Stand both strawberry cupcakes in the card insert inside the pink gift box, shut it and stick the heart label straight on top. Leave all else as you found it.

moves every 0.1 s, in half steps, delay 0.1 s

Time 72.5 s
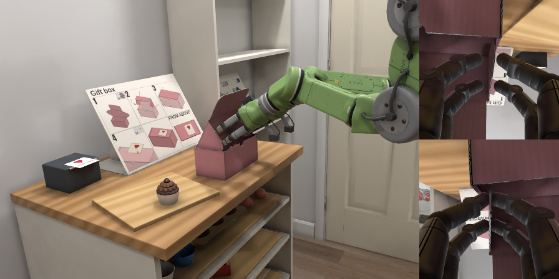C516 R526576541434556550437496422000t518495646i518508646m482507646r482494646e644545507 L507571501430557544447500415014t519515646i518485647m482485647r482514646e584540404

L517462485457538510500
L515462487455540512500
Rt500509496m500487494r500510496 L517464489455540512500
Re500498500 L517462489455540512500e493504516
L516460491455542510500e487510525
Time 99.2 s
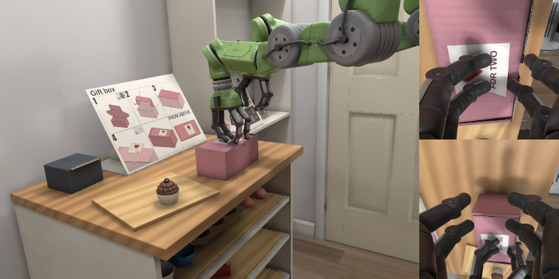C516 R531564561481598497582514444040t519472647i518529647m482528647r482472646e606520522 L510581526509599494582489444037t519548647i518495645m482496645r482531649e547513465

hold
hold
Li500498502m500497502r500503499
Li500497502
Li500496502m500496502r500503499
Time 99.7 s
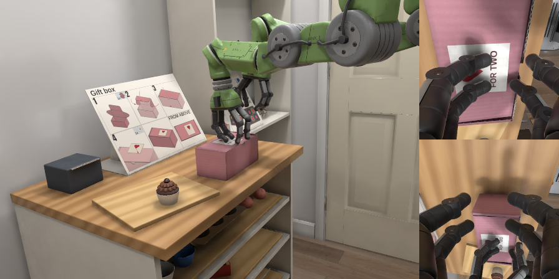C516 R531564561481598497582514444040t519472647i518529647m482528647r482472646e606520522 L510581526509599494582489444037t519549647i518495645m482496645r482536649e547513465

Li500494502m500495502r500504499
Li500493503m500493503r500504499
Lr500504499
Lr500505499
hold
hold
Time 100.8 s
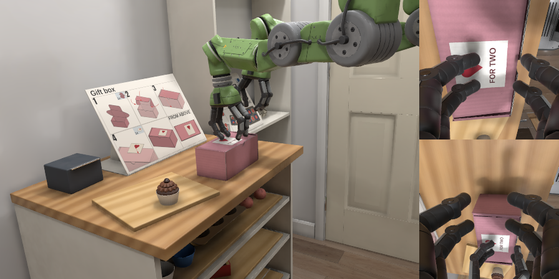C516 R531564561481598496582514444040t519472647i518529647m482528647r482472646e606520522 L510579526508600495582490444045t519541647i518480646m482480646r482537647e548512464

L496500494505500510500t500488500r500488500
L494500494508500508500t500488500r500495500
L494502496506500508500t500495500r500495500
L494502496506500508500i500501500r500498500
L494502496506500508500t500497499i500506498m500506499r500492498
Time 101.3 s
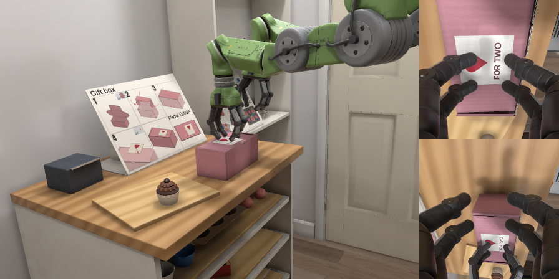C516 R531564561481598497582514444040t519472647i518529647m482528647r482472646e606520522 L508579525500600500583500444029t519524647i518478647m482478646r482524647e551515460

L498512496t500498500i500499500m500500501r500499500
L500522498t500496499i500504499m500504499r500495499
L502518498t500500501i500497501m500498501r500502501
L502510498i500497501m500497501
L502496498m500496501r500503501
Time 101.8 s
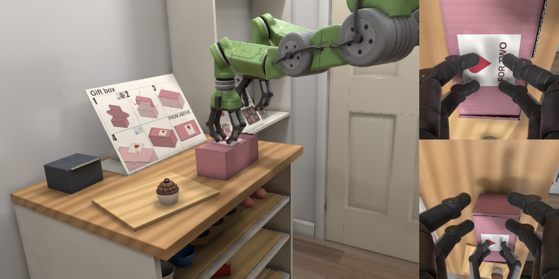C516 R531564561481598497582514444040t519472647i518529647m482528647r482472646e606520522 L507581525497600503583504444025t519522646i518481646m482481646r482520646e552517459

L498484500i500496501
L482482509
L469492518i500499500m500499500
L477512513i500501500m500501500
L492522504m500501500
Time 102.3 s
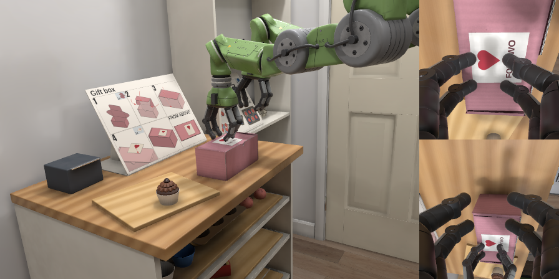C516 R531564561481598497582514444040t519472647i518529647m482528647r482472646e606520522 L504579527497600502583504444029t519522647i518477647m482477647r482522647e549515461

L500518498r500499500
L502510496r500499500
L502498496t500499499
L502484500
L509484514
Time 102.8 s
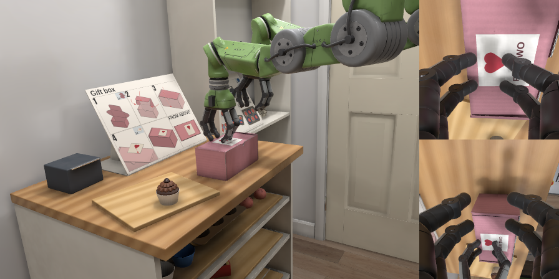C516 R531564561481598497582514444040t519472647i518529647m482528647r482472646e606520522 L503581527497600502583504444028t519522647i518478647m482478647r482522646e548515462

L517494525
L517512517t500501501
L510522506
L502518498
L502510498i500499500
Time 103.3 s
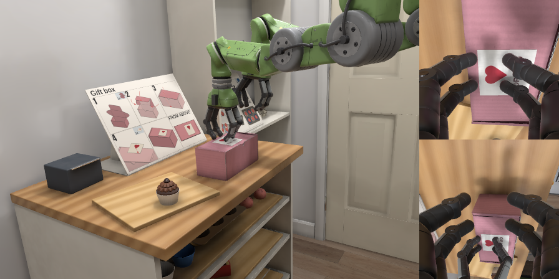C516 R531564561481598497582514444040t519472647i518529647m482528647r482472646e607520522 L505581531497600502583504444028t518522647i518479647m482478647r482522646e549515465

L500496498
L504484496
L519484487
L533496478
L529514479
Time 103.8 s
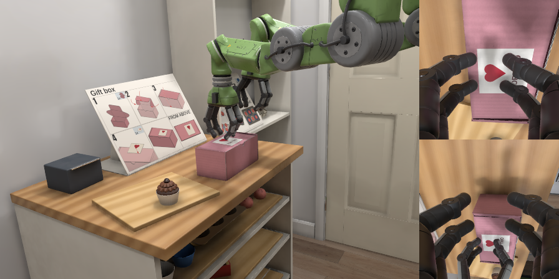C516 R531564561481598496582514444040t519472647i518529647m482528647r482472646e606520522 L506579531497600502583504444029t518522647i518478647m482478647r482522646e550514463

L515522489
L502520496
hold
hold
L500498498t500502499i500497500m500496500r500503500e500506500
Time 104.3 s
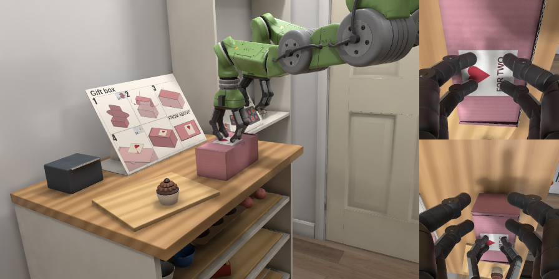C516 R531564560481598497582514444040t519472647i518529647m482528647r482472646e606520523 L510581528497600503583504444028t518522647i518478647m482478646r482522646e552516461

L500480498t500509499i500490500m500489500r500510500
L500458498t500515500i500482500m500482500r500515500
L498440492502500502500i500486500r500514500
L488440467506500508500m500492500
L473446441509500514500r500504500
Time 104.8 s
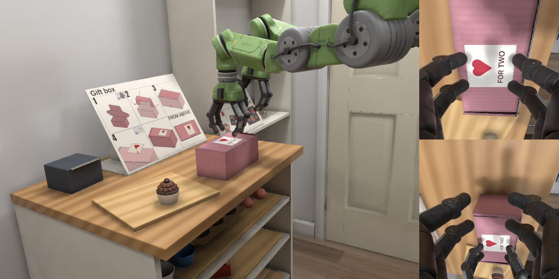C516 R531564561481598496582514444040t519472647i518529647m482528647r482472646e606520522 L509574528497600503583504444055t518535647i518465647m482464646r482534646e552514460

L462466420511500519500
L454482412513500521500
L453492409513500521500
L456494416513500521500
L465494434509500518500
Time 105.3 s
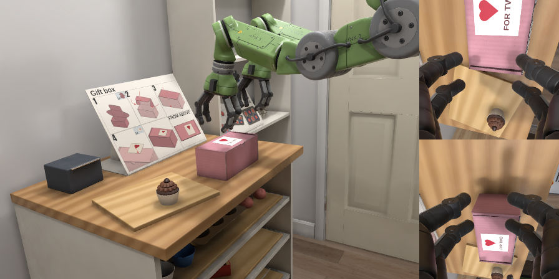C516 R531564561481598496582514444040t519472647i518529647m482528647r482472646e606520523 L499566509481597514580523445060t518538647i518462647m482462646r482538646e560518443

L476496453505500512500
L489498475504500506500
hold
hold
hold
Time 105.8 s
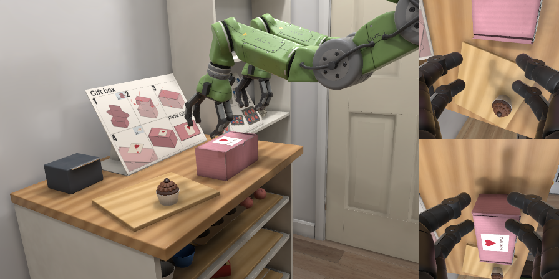C516 R531564561481598497582514444040t519472647i518529647m482528647r482472646e606520523 L493565499472594520578534447060t518538647i518462647m482462646r482538646e565521435

hold
hold
hold
hold
hold
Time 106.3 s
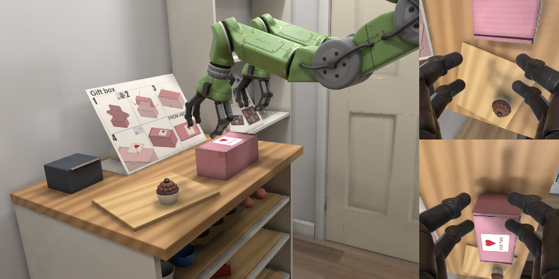C516 R531564561481598497582514444040t519472647i518529647m482528647r482472646e606520523 L493565499472594519578534447060t518538647i518462647m482462646r482538646e565521435

hold
hold
hold
hold
hold
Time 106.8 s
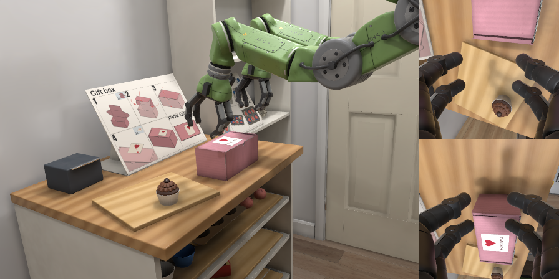C516 R531564561481598497582514444040t519472647i518529647m482528647r482472646e606520523 L493565499472594519578534447060t518538647i518462647m482462646r482538646e565521435

done
